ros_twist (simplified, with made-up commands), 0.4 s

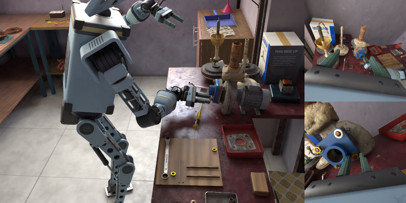R 562 -145 833, 91 -38 -16, -41 -87 -27, 27. L 491 166 1180, 64 -67 -39, -72 -69 0, 90. Base. Camera -49 -1456 1773, 18 82 -55, 97 -25 -6

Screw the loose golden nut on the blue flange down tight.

right_twist: {linear: {x: 0.000, y: -0.002, z: 0.001}, angular: {x: -1.91, y: 0.80, z: 0.32}}
right_gripper: {position: 0.027}
left_twist: {linear: {x: 0.000, y: 0.000, z: 0.000}, angular: {x: 0.00, y: 0.00, z: 0.00}}
left_gripper: {position: 0.090}
cmd_vel: {linear: {x: 0.000, y: 0.000}, angular: {z: 0.000}}
